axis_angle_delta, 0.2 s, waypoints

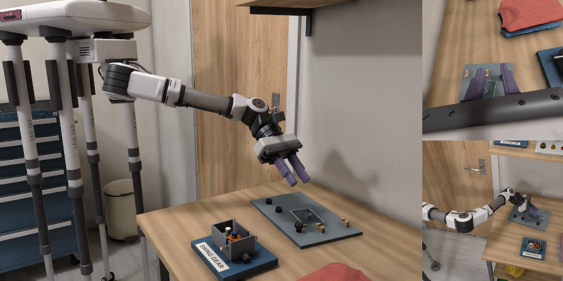R 950 -154 132, 69 -39 -61, -49 -87 0, 29. Base. Camera 1163 -903 428, -50 83 -25, 86 51 -3

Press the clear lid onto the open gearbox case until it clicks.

position: 1.4 4.0 -6.6; rotation: -0.17 -0.46 -0.87 1.8
base: 0.0 0.0 0.0
